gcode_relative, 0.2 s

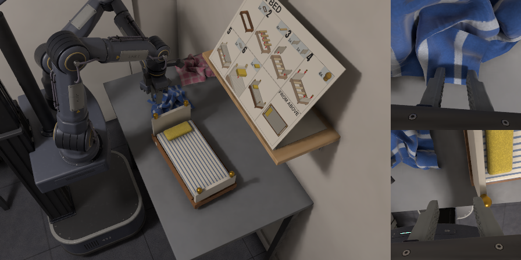R 383 -122 982, -9 0 -100, 1 -100 0, 44. L 423 51 783, 0 0 -100, -91 -42 0, 28. Base. Camera 138 -1022 2019, 25 54 -81, 91 -40 1

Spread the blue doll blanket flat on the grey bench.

T2 G91 G1 X-7.1 Y-4.0 Z-1.7 A0.0 B0.0 C0.0 S31.0
